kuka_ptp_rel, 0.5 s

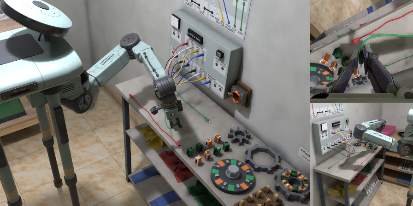R joints -21 106 79 124 -95 -94 -78, 568 -263 109, 26 0 -97, 42 90 11, 10. Torso joints 610. Base. Camera -186 -1264 1223, 42 66 -62, 85 -53 1

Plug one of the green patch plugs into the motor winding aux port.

PTP_REL {A1 3.31, A2 2.47, A3 -0.25, A4 -1.07, A5 -2.10, A6 0.32, A7 -26.16}
GRIP(0.2)
